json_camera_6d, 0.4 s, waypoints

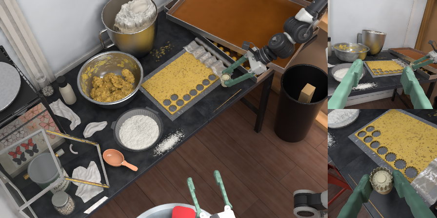R 256 -125 1665, -71 43 56, -8 -84 54, 36. L 123 219 1282, -25 -81 53, 97 -25 7, 70. Camera 2186, -8 -53 -84
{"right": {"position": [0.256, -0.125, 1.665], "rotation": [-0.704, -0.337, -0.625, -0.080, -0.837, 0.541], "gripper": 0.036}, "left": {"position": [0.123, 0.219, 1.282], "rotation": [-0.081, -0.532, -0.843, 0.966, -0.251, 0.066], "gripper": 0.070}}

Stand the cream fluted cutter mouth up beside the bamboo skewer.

{"right": {"position": [0.260, -0.105, 1.700], "rotation": [-0.704, -0.342, -0.623, -0.076, -0.835, 0.544], "gripper": 0.030}, "left": {"position": [0.123, 0.219, 1.283], "rotation": [-0.080, -0.532, -0.843, 0.966, -0.251, 0.066], "gripper": 0.070}}
